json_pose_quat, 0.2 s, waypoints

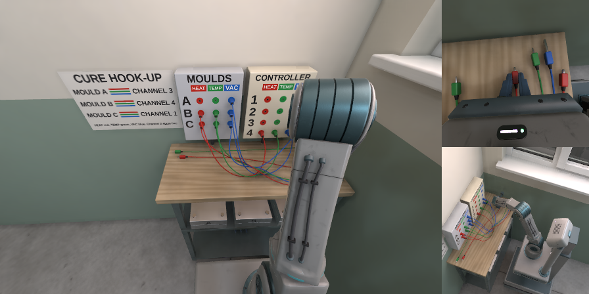R 462 -284 16, -1 -49 -87, -100 1 0, 13. Base. Camera 8 145 539, 76 -4 -65, -6 -100 0
{"arm": {"position": [0.462, -0.284, 0.016], "rotation": [0.183, 0.681, -0.686, 0.179], "gripper": 0.013}, "base": [0.000, 0.000, 0.000]}

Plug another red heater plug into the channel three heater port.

{"arm": {"position": [0.460, -0.280, 0.040], "rotation": [0.181, 0.690, -0.677, 0.181], "gripper": 0.000}}
